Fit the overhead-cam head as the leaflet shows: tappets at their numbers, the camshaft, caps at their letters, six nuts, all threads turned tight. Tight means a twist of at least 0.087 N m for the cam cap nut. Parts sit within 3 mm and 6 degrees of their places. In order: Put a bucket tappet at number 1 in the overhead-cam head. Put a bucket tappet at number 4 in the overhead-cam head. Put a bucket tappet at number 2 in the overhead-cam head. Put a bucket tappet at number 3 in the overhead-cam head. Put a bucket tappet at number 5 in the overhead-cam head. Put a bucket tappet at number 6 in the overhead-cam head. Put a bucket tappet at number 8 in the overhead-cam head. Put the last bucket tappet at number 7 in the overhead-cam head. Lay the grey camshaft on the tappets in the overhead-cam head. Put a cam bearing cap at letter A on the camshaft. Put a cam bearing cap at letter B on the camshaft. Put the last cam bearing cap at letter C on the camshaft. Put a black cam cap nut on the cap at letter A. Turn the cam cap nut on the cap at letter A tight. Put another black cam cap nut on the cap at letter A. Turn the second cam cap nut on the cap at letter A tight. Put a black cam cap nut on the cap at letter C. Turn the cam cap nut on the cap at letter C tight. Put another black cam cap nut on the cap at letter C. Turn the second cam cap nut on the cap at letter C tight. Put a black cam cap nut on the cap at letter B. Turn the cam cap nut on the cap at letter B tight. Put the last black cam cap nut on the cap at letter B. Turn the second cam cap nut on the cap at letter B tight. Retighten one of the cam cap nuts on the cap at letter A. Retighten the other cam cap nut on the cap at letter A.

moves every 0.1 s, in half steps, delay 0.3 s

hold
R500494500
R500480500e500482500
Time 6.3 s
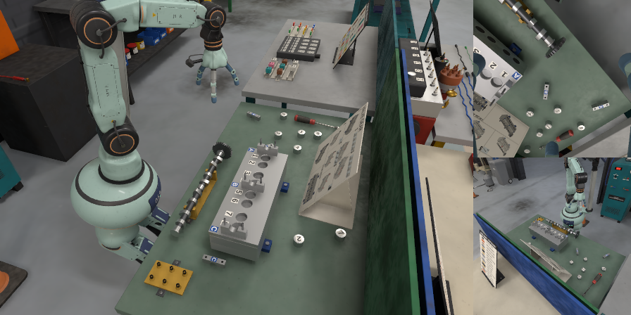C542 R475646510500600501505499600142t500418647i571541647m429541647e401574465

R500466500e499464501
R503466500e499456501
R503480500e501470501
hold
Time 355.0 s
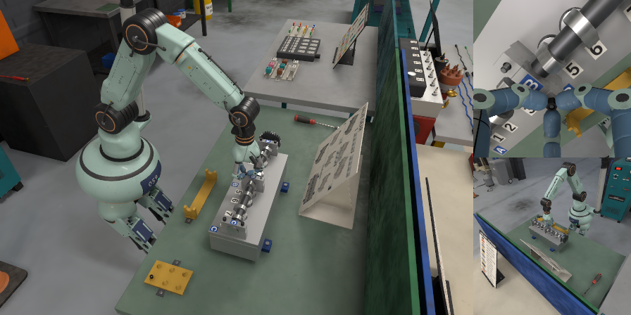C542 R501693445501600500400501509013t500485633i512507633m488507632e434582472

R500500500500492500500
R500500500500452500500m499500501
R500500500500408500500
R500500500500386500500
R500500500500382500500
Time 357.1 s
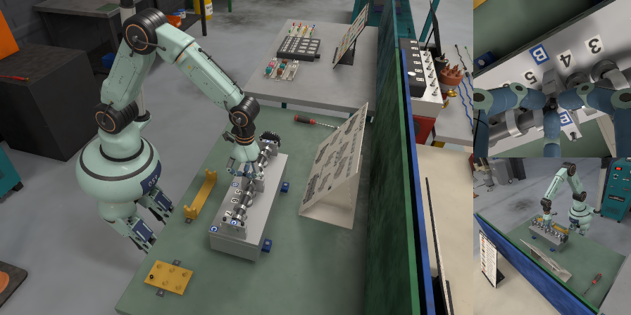C542 R501693445501600500590499544015t500484632i514508633m486508633e434582472

R500500500500382500500
R500500500500382500500
R500500500500382500500
R500500500499390501500
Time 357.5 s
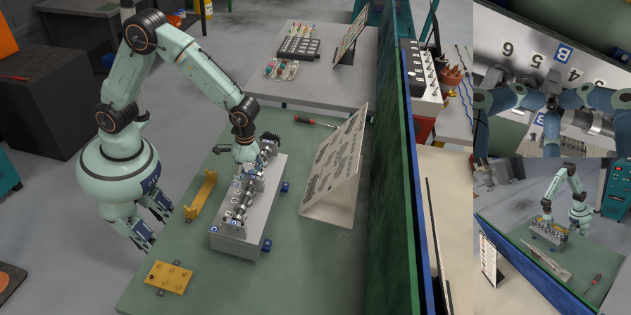C542 R501693445501600500522499598015t500484632i514508633m486508633e434582471

R500500500499430499500
R500500500500474500500
hold
hold
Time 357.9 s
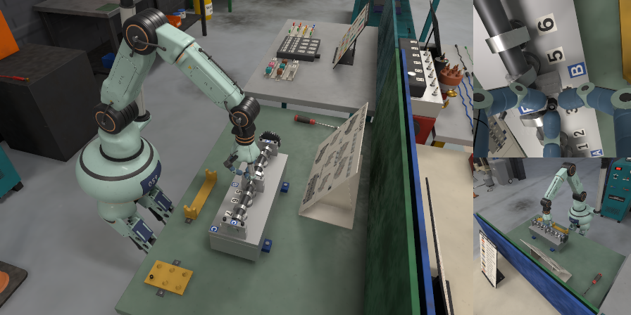C542 R501693445501600500453500588015t500484632i514508633m486508633e434582471

R500500500500474500500
R501502501500452500500t500505500i495497500m505498500
R501502501500464500500
R500500500t500505500m505497500
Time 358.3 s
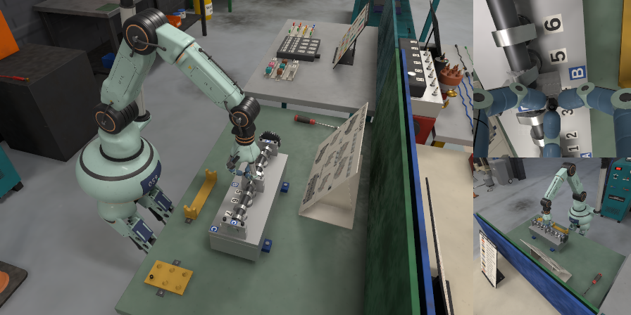C542 R501693445501600500442500581015t500484632i514508633m486508633e434582471

Rt500499500i499500500m505497500
Rt500503498i495497497m504497497
Rt500509493i487492489m512493489
R500500500500508500500t500513490i483490484m516491484
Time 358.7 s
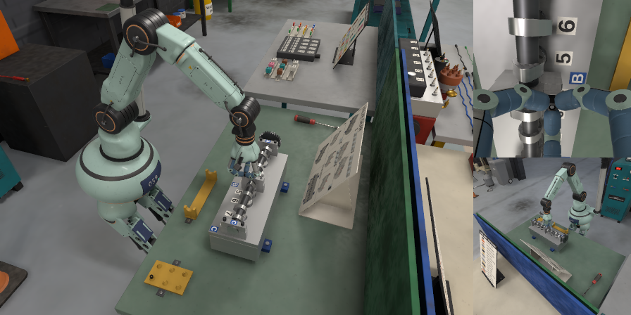C542 R501693445501600500430500571007t500488633i510506634m490506634e434582471

R500500500500546500500t500512491i484490486m515492486
R500498500499586499500
R500498500499606499500t500512492i483491486m516491486
R500498500501612499500t500514490i481489483m518490483
R500498500501612499500t500515489i479488481m519488481
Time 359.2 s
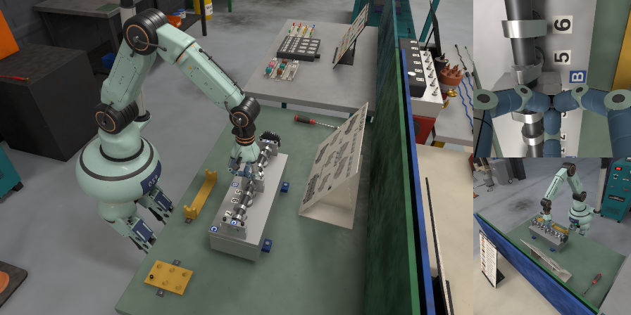C542 R501693445500600500448500586005t500489632i509505632m492505632e434582472

R500498500500610500500t500516487i479488479m520488479
R500498500500612500500
R500498500500612500500
R499498501500610500500
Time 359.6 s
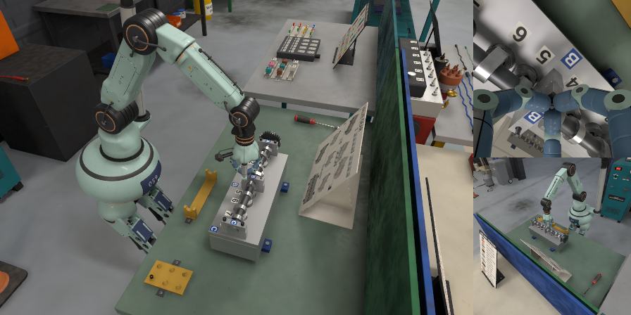C542 R501693445501600500527500596005t500489632i509505632m492505632e434582472

R499498501501610499500
R499498501501610499500
R499498501500610500500
R499498501500612500500
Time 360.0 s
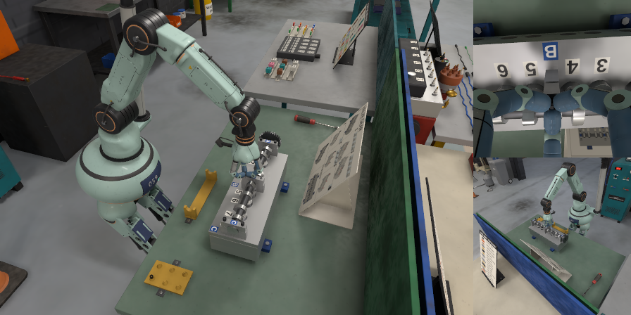C542 R501693445501600500590499544005t500489632i509505632m492505632e434582471

R499498501500612500500
R499498501500610500500
R500498503500612500500
R501498501500610500500
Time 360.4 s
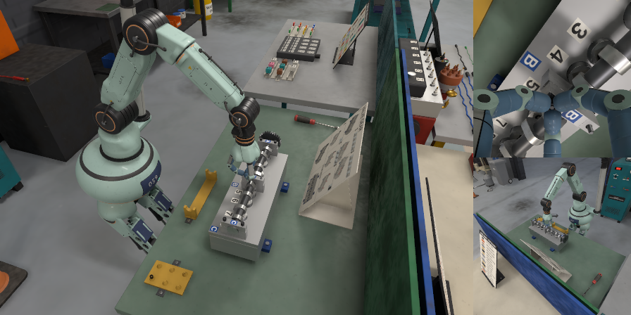C542 R501693445501600500593499464005t500490632i509505632m492505632e434582471

R501498501500612500500
R501498501501610499500
R501498501501610499500
R501496501500612500500
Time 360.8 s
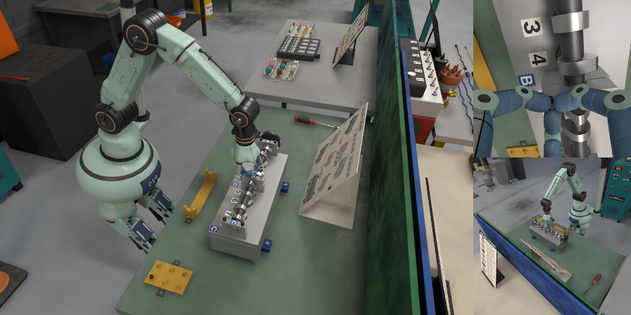C542 R501693445501600500536500407005t500490632i509505632m492505632e434582471

R501496501500612500500
R501496501500610500500
R500496500500610500500
R500496500500596500500
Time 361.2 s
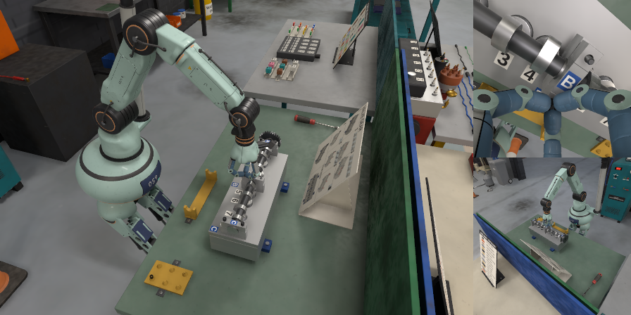C542 R501693445501600500456501410005t500490632i509505632m492506632e434582471

R500496500499582499500
R500496500500564500500t500512491i482490484m516489484
R500496500500550500500i483490485m515489485
R500498500500544500500t500514490i480489483m517488483
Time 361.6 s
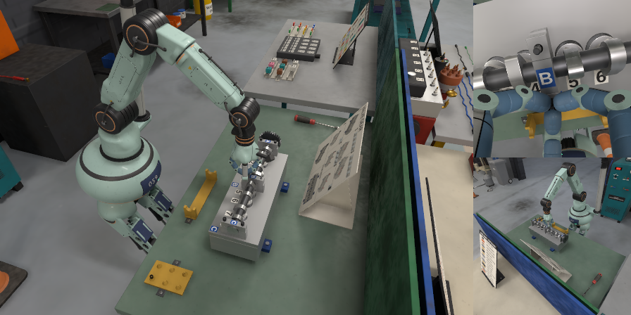C542 R501693445501600500406501465005t500490632i509505632m492506632e434582472

R500498500500538500500t500515488i478489480m519486480
R500498500500522500500t500516487i477489478m519485479
hold
hold
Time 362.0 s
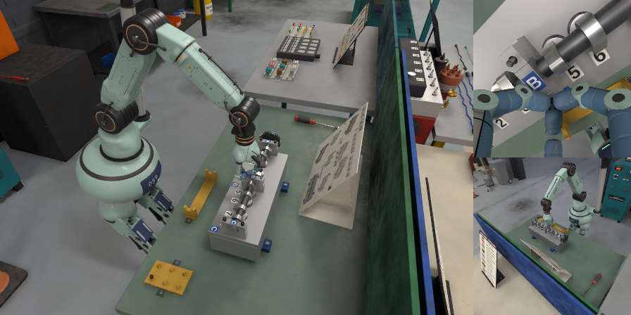C542 R501693445501600500400501502006t500489633i511504633m492507633e434582472

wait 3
R501496499
hold
Rt500516486i476490477m518484478
hold
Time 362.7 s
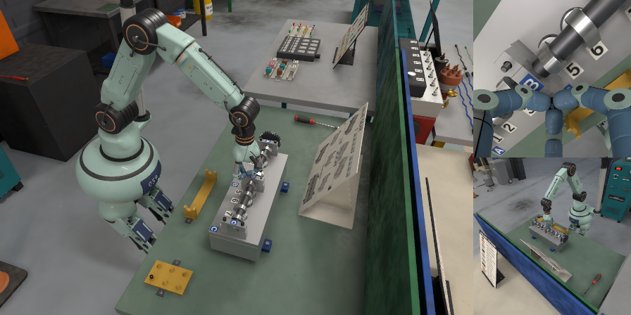C542 R501693445501600500400501508006t500489633i511504633m492507633e434582472

hold
R500496500500502500500t500509494i486494490m510491490
Rt500500501i499500500m501500500
Rt500498500i502501500m498501500
Rt500495500i504502500m496502500
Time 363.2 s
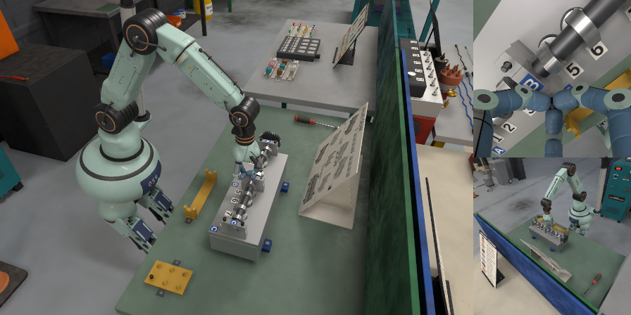C542 R501693445501600500400501508006t500489633i511504633m492507633e434582472

Rt500494499i504503499m494502499
Ri503503499m494501499
Rt500499500i501503500m496500500
Ri500502500
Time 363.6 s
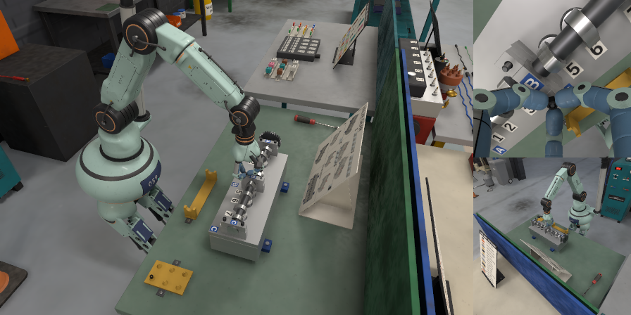C542 R501693445501600500400501509013t500485633i514506633m489509633e434582472

Rt500501500i499501500
hold
R500502500
hold
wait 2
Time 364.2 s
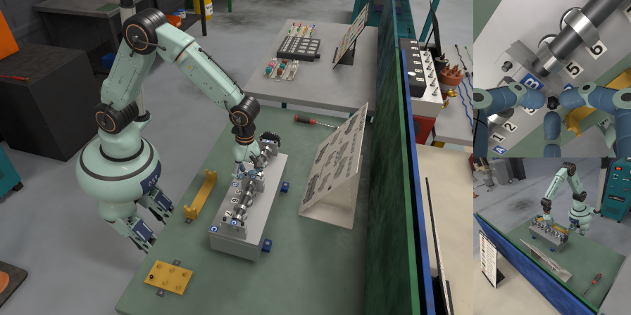C542 R501693445501600500400501509017t500484633i515508633m485509633e434582472

R500500500500474500500t500502499i498499499m502499499
R501500499500450500500t500504498i495497497m505497497
R500500497500440500500t500501499i498499499m502499499
R499500499500442500500t500504501i496498501m503498501
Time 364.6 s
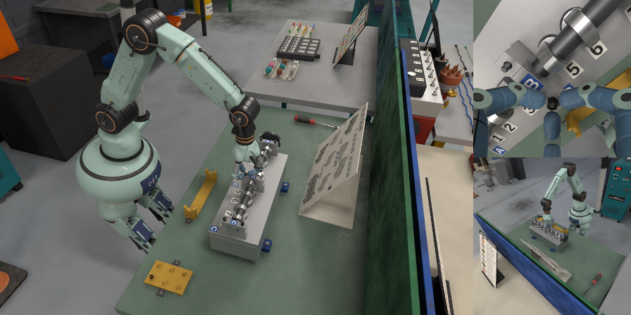C542 R501693445501600500400501501017t500484633i514508633m485508633e434582472

R500500500500464500500m502499501
Rt500504501i497498501m503498501
Rt500499500m502499500
Rt500506495i492495493m508495494
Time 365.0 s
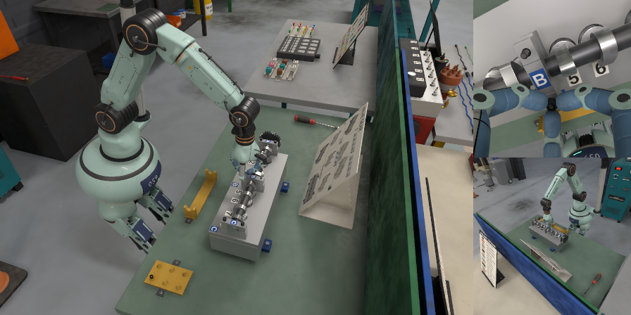C542 R501693445501600500407501464009t500488633i510506633m489506632e434582472

Rt500512490i484490485m516491486
Rt500517487i479487478m521488479
Ri480488480
hold
Rt500515488m520488480
